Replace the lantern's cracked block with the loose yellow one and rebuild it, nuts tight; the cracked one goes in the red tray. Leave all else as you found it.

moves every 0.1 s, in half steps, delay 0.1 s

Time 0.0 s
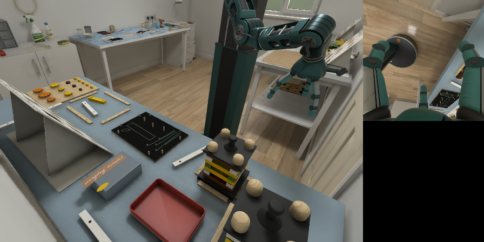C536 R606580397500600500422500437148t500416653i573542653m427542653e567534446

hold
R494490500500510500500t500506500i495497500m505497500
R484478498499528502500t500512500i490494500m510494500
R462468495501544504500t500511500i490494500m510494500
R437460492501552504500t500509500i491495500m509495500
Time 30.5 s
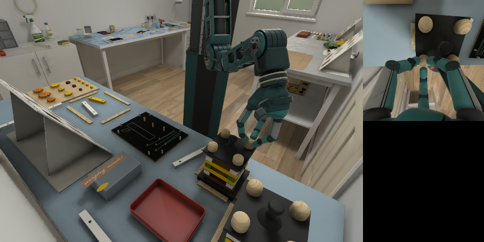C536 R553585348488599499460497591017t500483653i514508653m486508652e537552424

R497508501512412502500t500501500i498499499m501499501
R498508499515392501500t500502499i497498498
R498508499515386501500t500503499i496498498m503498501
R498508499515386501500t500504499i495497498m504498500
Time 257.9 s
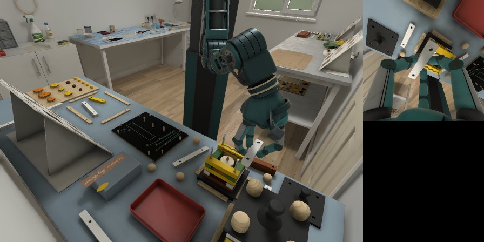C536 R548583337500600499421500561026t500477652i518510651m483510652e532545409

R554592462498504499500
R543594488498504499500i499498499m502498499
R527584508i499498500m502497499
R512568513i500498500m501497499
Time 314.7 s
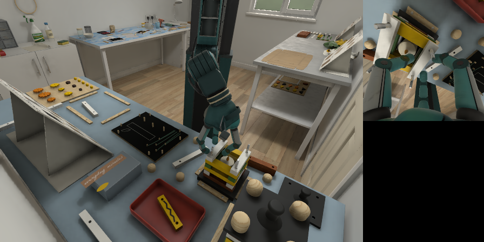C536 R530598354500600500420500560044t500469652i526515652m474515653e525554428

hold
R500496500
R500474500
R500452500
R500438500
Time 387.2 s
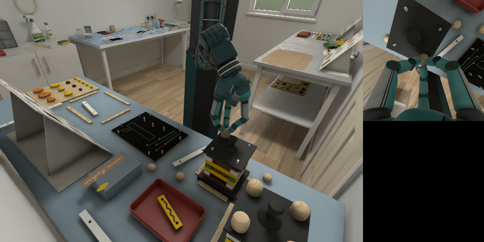C536 R537584361501599488424508565012t500485652i512507652m489506651e528556438

R501500498498396512500i499500500m501500499
R500498500500436506500m502499499
R498498499501478503500m503498499
hold
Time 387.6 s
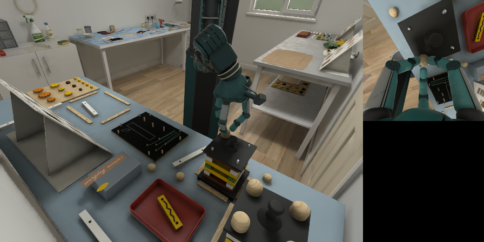C536 R537584361502599488400502500018t500484653i515509653m484509653e526554428

R500498500
R500500500
R501510498i499500500
R501518498501508498500
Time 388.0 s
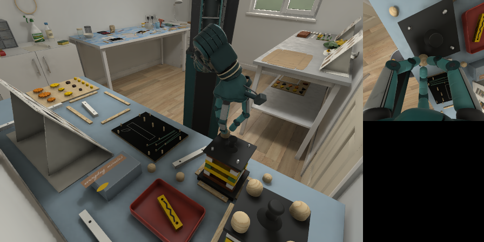C536 R537584361501599488400501500016t500484653i514508653m486508653e526554427

R501514498500546494500
R500510500502588490500t500501500m501499500
R501510498502608488500t500503499i498499499m503498499
R501508498500612487500t500504499i497498499m505497498
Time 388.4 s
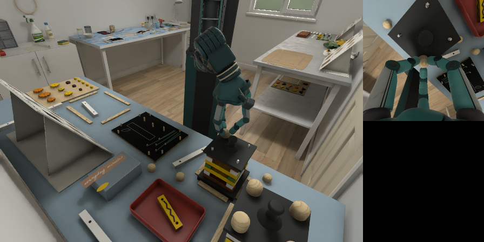C536 R537586360501599488410506542019t500483653i515509653m484509653e527555433

R500508500500612487500t500505498i496498499m507496497
R500506500500604487500t500506498i495497499m509495496
R500496500499566491500t500507497i494497499m510494495
R500488500499518497500
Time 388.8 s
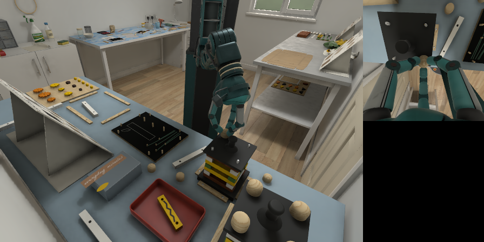C536 R537586360501599488459511591018t500483653i515508653m485509653e529557443

R499492502500460506500t500499500i499499499m499500500
R500498500498412510500t500494502
R499500497498392512500t500495502i503502499m492504504
R499498497498388512500m497502502
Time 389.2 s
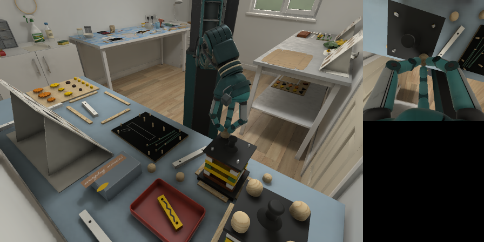C536 R537584361501599488440510579012t500485652i512507652m488507651e529557441

R501498498500388513500t500501500i502501500m499500500
R501500498500398513500i500500501m502499499
R501510498500436506500
R501518498500484500500
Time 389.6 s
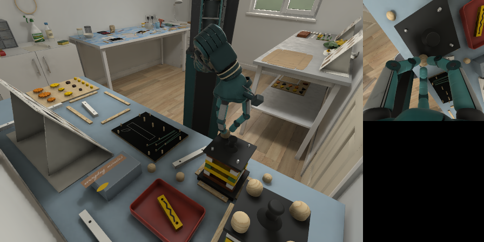C536 R537584360501599487400502504017t500484653i515508652m485508653e526554429

R500514500502542494500
R500510500503588491500i499499500m502499500
R501510498502610488500t500501499i498499499m503498500
R501508498503614486500t500502499i496498499m505497499
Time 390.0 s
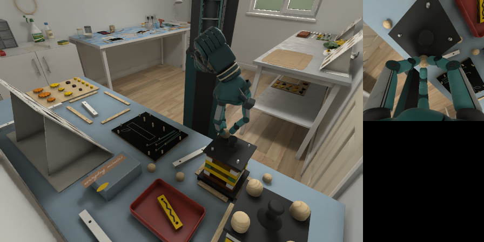C536 R537585361501599488405505532018t500483653i515509653m485509653e527555433

R500508500501614485500t500503499i495497499m506496499
R500506500500606487500t500504499i494497499m508495497
R500496500498566493500i494496498m510495495
R500490500499518497500
